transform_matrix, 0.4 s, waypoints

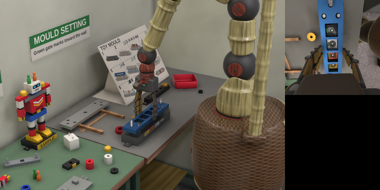R 411 -135 80, 0 0 -100, -93 37 0, 66. Base. Camera 149 1698 1017, 14 -90 -42, -99 -15 0
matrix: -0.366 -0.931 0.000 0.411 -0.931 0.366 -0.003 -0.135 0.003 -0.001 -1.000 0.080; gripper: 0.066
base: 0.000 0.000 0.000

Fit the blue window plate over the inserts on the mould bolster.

matrix: -0.366 -0.931 0.001 0.411 -0.931 0.366 -0.004 -0.135 0.004 -0.002 -1.000 0.067; gripper: 0.057
